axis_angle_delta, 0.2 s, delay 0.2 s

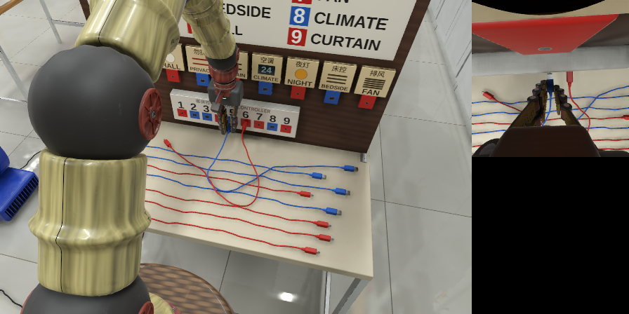R 718 -15 101, 12 -1 -99, -8 -100 0, 15. Camera -42 -175 820, 66 12 -74, 17 -99 -1

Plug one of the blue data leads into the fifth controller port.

position: 1.1 -0.1 0.0; rotation: -0.01 -0.99 0.16 0.1; gripper: 0.0
